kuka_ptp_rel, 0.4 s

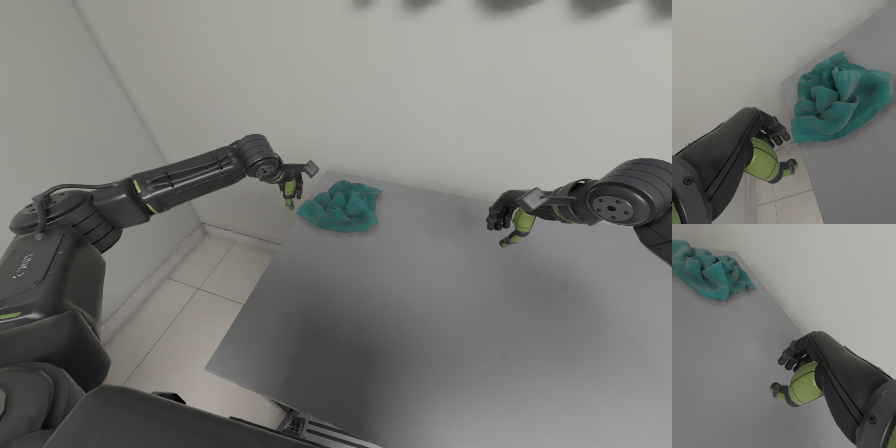R joints 68 59 -59 112 64 -73 34, 508 -241 936, 0 1 -100, 96 26 0, 29, tips 15 24 125, 21 69 125, 4 68 125, -12 69 121, -28 71 110. L joints 74 51 -75 98 52 -69 51, 573 248 876, -1 1 -100, -100 -2 1, 30, tips 15 -24 124, 21 -69 126, 4 -70 125, -13 -70 122, -28 -72 109. Torso joints 357. Base. Head 13 47. Camera 101 18 1325, 67 16 -73, 23 -97 0

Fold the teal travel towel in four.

R: PTP_REL {A1 0.63, A2 -11.89, A3 -2.56, A4 -6.40, A5 -4.15, A6 0.24, A7 -1.44}
R: GRIP(26.5)
R: SET_thumb({thumb_x -0.2, thumb_y 1.2, thumb_z 0.5})
R: SET_index({index_x 0.5, index_y -0.4, index_z 0.4})
R: SET_ring({ring_x 0.0, ring_y -1.1, ring_z 0.0})
L: PTP_REL {A1 -0.30, A2 -1.43, A3 0.05, A4 -5.06, A5 3.38, A6 4.53, A7 -8.84}
L: GRIP(27.8)
L: SET_index({index_x 0.0, index_y 0.9, index_z 0.0})
L: SET_middle({middle_x 0.0, middle_y 1.2, middle_z 0.0})
L: SET_little({little_x -0.1, little_y 1.2, little_z 0.0})
